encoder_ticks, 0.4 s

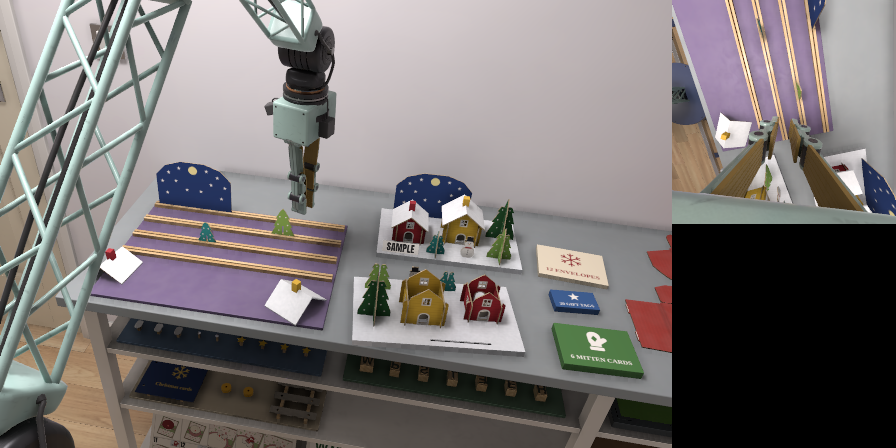R joints 12 37 95 -1 49 -83, 812 -168 159, -1 -1 -100, 95 -31 -1, 22. Torso joints 56. Camera -255 -398 857, 81 12 -57, 18 -98 5
2184,2464,3134,2041,2601,1098,22,56

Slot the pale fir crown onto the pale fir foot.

2142,2496,3085,2052,2611,948,22,56
